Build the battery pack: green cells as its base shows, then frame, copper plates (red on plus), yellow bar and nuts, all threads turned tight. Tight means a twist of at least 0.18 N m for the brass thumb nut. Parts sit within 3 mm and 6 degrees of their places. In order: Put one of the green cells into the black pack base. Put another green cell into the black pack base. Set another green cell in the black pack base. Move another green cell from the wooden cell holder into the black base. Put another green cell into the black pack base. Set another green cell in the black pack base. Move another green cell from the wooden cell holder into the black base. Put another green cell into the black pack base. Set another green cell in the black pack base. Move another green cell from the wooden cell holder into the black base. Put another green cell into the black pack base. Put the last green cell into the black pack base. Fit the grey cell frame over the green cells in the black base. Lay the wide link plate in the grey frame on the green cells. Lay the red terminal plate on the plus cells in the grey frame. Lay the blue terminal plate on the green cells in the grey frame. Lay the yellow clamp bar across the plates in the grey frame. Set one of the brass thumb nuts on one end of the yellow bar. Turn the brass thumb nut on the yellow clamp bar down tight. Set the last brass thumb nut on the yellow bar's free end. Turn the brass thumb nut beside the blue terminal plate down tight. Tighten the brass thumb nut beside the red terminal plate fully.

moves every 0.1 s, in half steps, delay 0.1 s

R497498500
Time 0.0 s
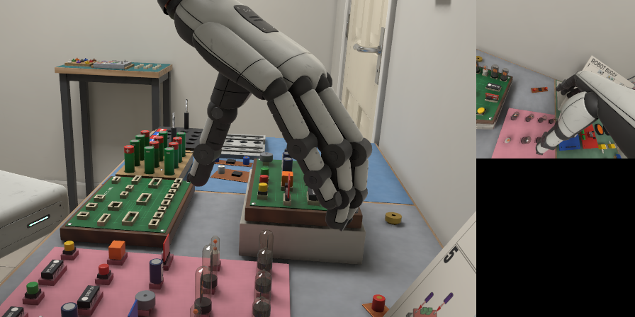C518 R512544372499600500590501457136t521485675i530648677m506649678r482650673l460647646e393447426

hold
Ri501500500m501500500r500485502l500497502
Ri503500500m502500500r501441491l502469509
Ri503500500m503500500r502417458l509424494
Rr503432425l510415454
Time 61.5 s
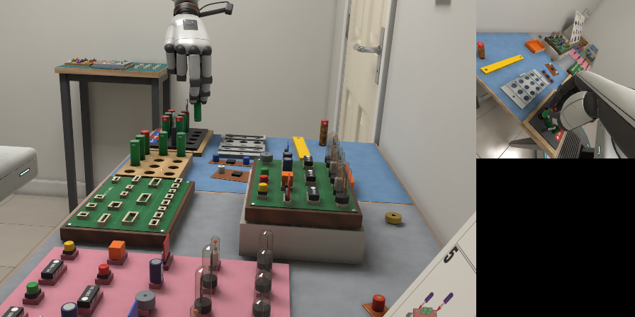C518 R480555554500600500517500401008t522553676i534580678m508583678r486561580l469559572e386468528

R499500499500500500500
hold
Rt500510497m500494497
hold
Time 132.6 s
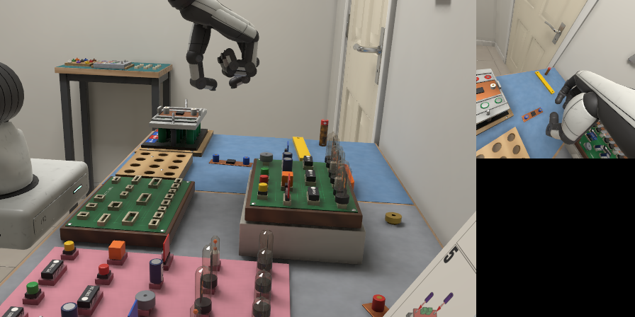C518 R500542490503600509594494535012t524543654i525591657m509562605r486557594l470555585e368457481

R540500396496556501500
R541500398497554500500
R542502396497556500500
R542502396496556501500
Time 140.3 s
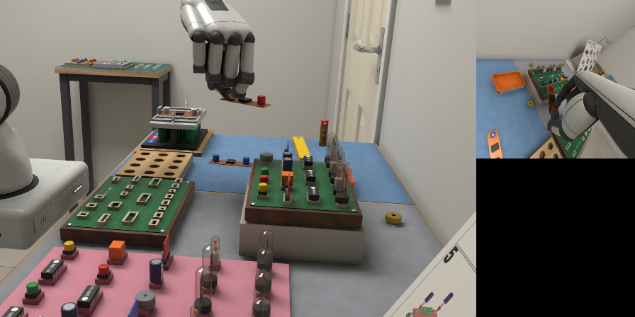C518 R499542475501600499550498413000t525551654i526579657m509564589r485561579l469559572e380456477

R455498598503482503500
R456498597503482503500
R456500597503480503500
R456498597503480503500
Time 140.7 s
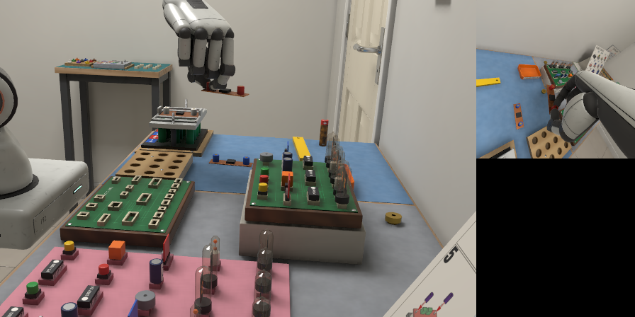C518 R489542496501600499561498421000t525551654i526579657m509564589r485561579l469559572e375456473

R455498598504482501500
R455500595504482501500
R455500598503480503500
R455498598503480503500
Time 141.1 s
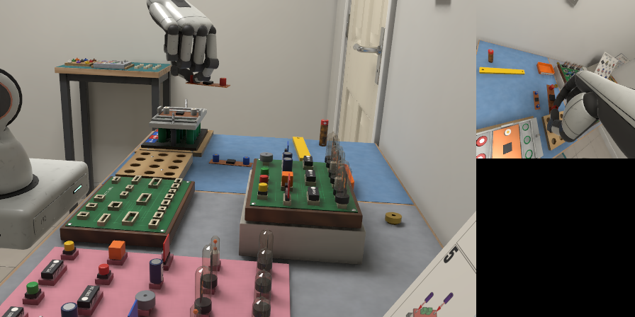C518 R478542520501600499573498432000t525551654i526579657m509564589r485561579l469559572e377457469

R456498597503482503500
R455500598503482503500
R456508597503486503500
R457520593503490503500
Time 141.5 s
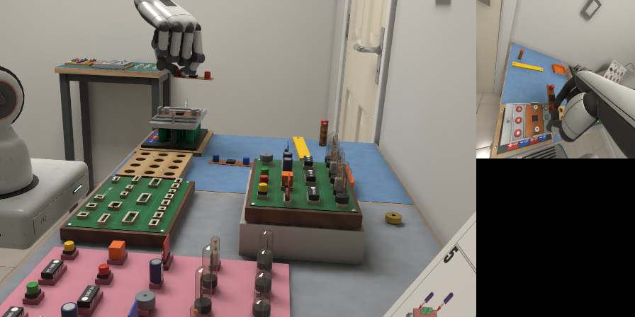C518 R469542539501600498581498441000t525551654i526579657m509564589r485561579l469559572e381456471

R468548573
R478570551
R489566526
R497548509504500501500
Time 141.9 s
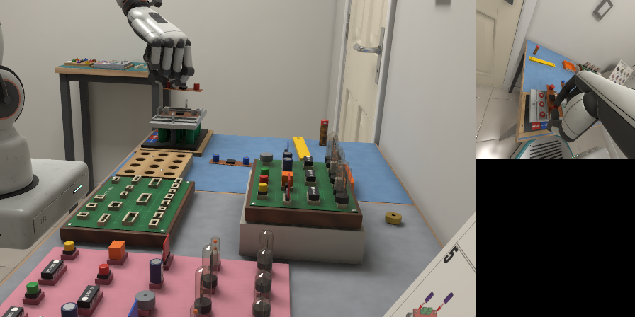C518 R462554553500600498582499443000t525551654i526579657m509564589r485561579l469559572e387456480

R500526500
R500510500
hold
hold
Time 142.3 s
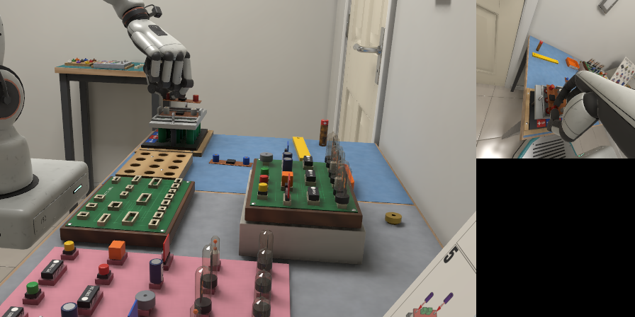C518 R462559553500600500582500443000t525551654i526579657m509564589r485561579l469559572e388456482

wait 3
R501500496
hold
hold
R501498499
hold
hold
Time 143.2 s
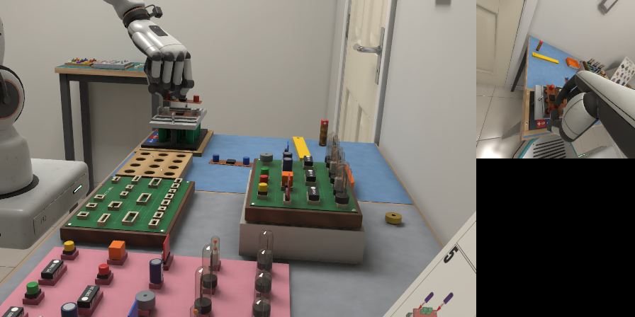C518 R463559553500600500582500443000t525551654i526579657m509564589r485561579l469559572e388456482

R501508499497498494500
R501518499493494490500
R500522500
R501518499i503483490
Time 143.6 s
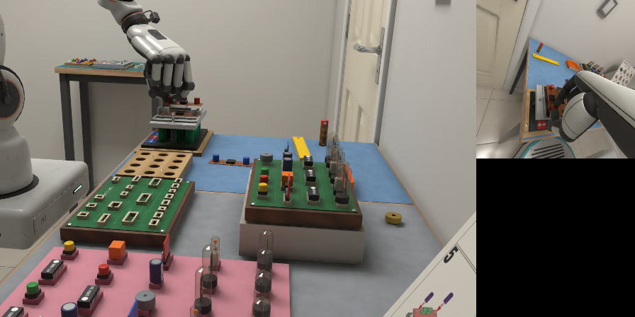C518 R463562553504600496584494446000t525551654i526579657m509564589r485561579l469559572e389456484

R500514497
R500510497
R499508499
R499506499t502513495i502487493
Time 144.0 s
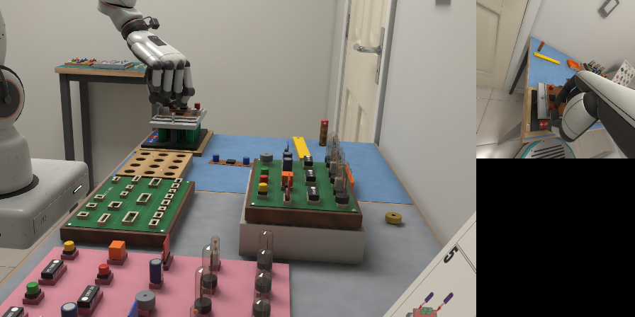C518 R463565553504600496584495446000t525551654i526579656m509564589r485561579l469559572e390456486

Rt501504498i501495498
R500498497t500499500i500501500
Rt500499500
Rt500498500i500501500
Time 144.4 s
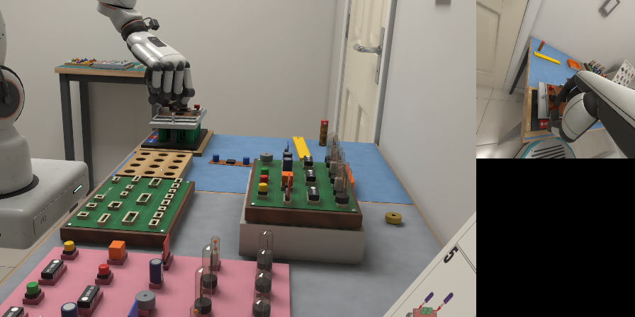C518 R463565553504600497584495446002t525549654i526581657m509564589r485561579l469559572e390456486

Rt500498500i500502500
Rt500495500i499506499m500499502r500499502l500499502
Rt500495500i499507499m500499508
Rt500495501i500504500m500497511r500497508l501497507
R501494499t500496501i500502501m500499510r500498505l501499504
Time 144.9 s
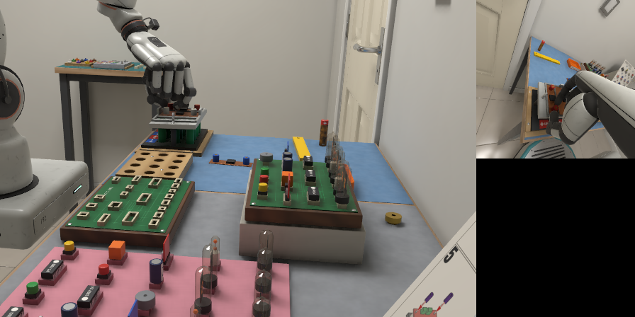C518 R463565553504600497584495445010t525544654i525588656m509563595r486560581l468558574e390456486

R500474497500494500500t500496501i500503500m500500507r501496506l501498508
R504454493500484500500t499498500m500501505r500497505
R517448480499462499500t500501500r500498504l501499505
R531456466499444499500t500502500r500500503
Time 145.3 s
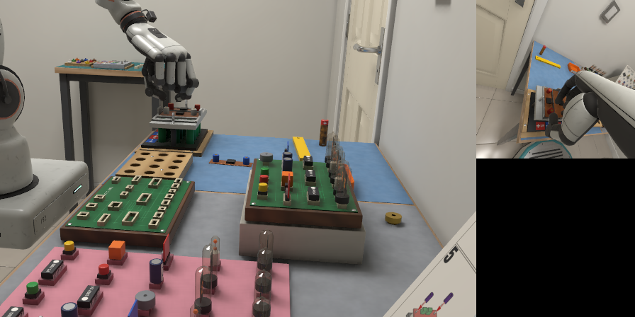C518 R464559552505600497588495453015t524540655i525591656m509562604r486555590l469555583e388456481

R542474454500434500500r500501502l501500502
R545490451500434500500r500501502
R542498454499442499500r500501502
R536498460500452497500
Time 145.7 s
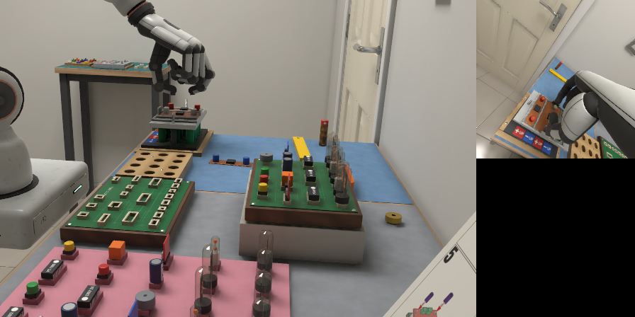C518 R474554542504600498600496504013t525542655i525591656m509562605r486556593l470555585e373458464

R532498464500456497500
R528496468500464497500
R524498473500470497500
R519500477501474499500
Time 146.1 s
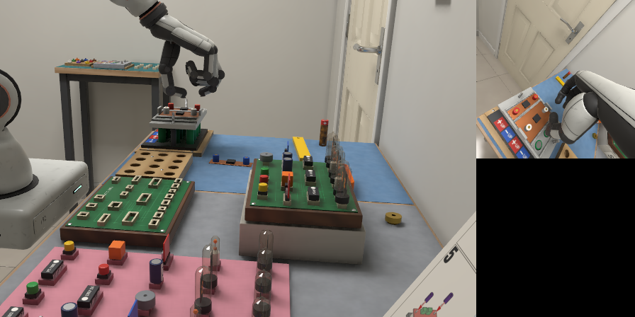C518 R480554536505600498595496530013t525542655i525591656m509562605r486557594l470555585e367459464

R519500477501476499500
R522498477500476500500
R522498477500474500500
R519500477500474500500
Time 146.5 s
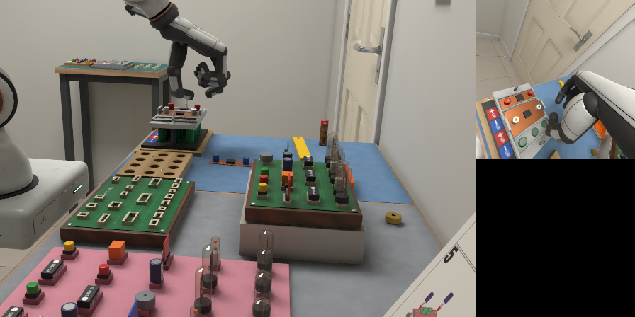C518 R484554532505600500588496548013t525542655i525591656m509562605r486557594l470555585e366459468

R519500477499474499500
R521498478499474499500
R519500477499474501500
R522500474499470501500
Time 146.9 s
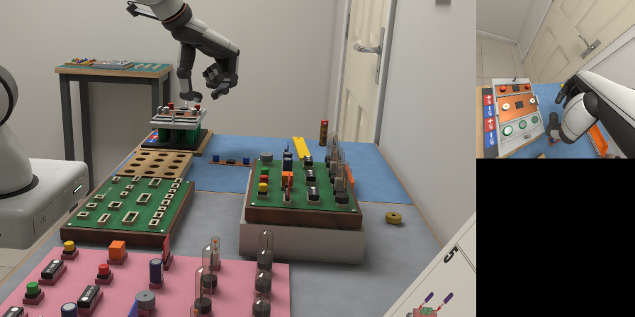C518 R489554527505600500575496566013t525542655i525591656m509562605r486557594l470555585e370457474

R528500471499464501500
R531498468499460501500
R535500464499454501500
R539500460499446501500
